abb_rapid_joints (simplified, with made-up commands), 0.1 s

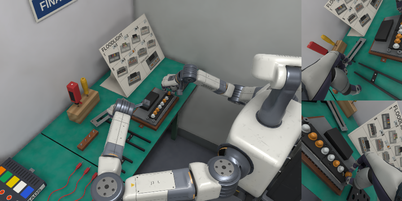R joints 37 29 -33 112 23 -93 14, 575 -182 76, 9 -24 -97, 94 34 0, 4, tips 15 32 124, 16 59 126, 7 44 69, -10 41 61, -21 40 56. L joints 86 52 -85 108 67 -61 36, 579 167 142, 0 0 -100, -91 42 0, 44, tips 15 -6 124, 15 -87 125, 6 -43 75, -10 -40 66, -21 -39 59. Torso joints 619. Base. Camera -15 653 1068, 45 -52 -72, -75 -66 0
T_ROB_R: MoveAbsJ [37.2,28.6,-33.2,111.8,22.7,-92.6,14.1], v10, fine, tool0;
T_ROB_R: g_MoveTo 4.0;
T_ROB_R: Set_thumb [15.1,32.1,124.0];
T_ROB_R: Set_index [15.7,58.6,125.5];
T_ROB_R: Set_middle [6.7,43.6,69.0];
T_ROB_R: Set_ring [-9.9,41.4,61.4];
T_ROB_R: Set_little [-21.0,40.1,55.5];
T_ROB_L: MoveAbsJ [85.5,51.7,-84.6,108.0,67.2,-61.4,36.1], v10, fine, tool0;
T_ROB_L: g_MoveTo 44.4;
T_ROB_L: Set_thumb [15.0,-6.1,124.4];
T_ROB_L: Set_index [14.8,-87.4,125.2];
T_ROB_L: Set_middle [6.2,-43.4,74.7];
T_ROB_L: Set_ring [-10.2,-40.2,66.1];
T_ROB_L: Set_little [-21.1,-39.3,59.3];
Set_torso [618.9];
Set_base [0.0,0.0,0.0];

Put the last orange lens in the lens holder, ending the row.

T_ROB_R: MoveAbsJ [37.4,28.1,-33.4,111.2,22.7,-92.6,14.1], v30, fine, tool0;
T_ROB_R: g_MoveTo 0.0;
T_ROB_R: Set_thumb [15.6,35.9,123.2];
T_ROB_R: Set_index [16.5,54.8,124.6];
T_ROB_R: Set_middle [6.6,43.7,68.5];
T_ROB_R: Set_ring [-10.0,41.4,61.4];
T_ROB_R: Set_little [-21.0,40.2,54.8];
T_ROB_L: g_MoveTo 44.0;
T_ROB_L: Set_thumb [15.0,-6.5,123.9];
T_ROB_L: Set_index [14.8,-87.5,125.1];
T_ROB_L: Set_middle [6.2,-43.1,74.7];
T_ROB_L: Set_ring [-10.1,-40.3,66.3];
T_ROB_L: Set_little [-21.3,-39.3,58.7];
